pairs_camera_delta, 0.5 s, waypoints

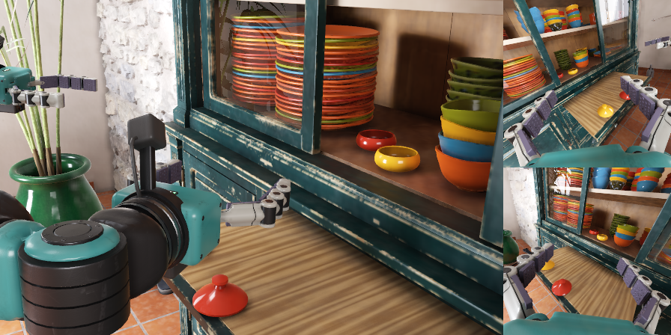R -25 12 576, 36 -25 90, 93 16 -32, 116. L -296 -130 908, 99 11 -12, -15 34 -93, 116. Camera 457, 0 -94 -34

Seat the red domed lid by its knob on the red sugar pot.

R: position x=-10 y=+49 z=+71 rotation rx=-17.5 ry=-11.9 rz=-2.9 grip=-66 | L: position x=+0 y=+0 z=+0 rotation rx=+0.0 ry=+0.0 rz=-0.1
